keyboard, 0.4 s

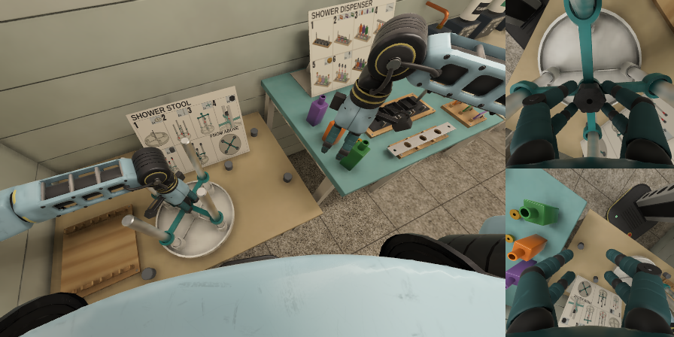R 207 370 285, 0 100 0, -55 0 -84, 44, tips 18 -30 131, 19 30 131, -19 30 131, -19 -30 131. L -222 579 210, 0 100 0, -90 0 44, 33, tips 19 24 131, 19 -25 131, -19 -25 131, -19 25 131. Base. Camera 747, 0 87 50, 100 0 0

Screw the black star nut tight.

R> x1 L> r2 q3 x13 thumb 0 -6 0 index 0 4 0 middle 0 4 0 ring 0 -5 0
